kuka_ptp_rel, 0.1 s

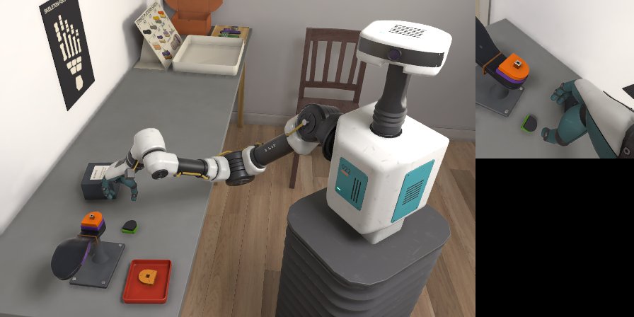R joints 24 37 103 12 -96 41, 497 -479 155, -1 -1 -100, 74 -68 0, 56, tips 15 12 124, 24 82 125, 6 82 125, -10 41 66, -22 39 59. Torso joints 331. Base. Camera 688 455 979, -43 -67 -60, -85 53 2

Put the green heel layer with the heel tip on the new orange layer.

PTP_REL {A1 -2.22, A2 -0.56, A3 -1.45, A4 -0.49, A5 3.69, A6 0.79}
GRIP(55.9)
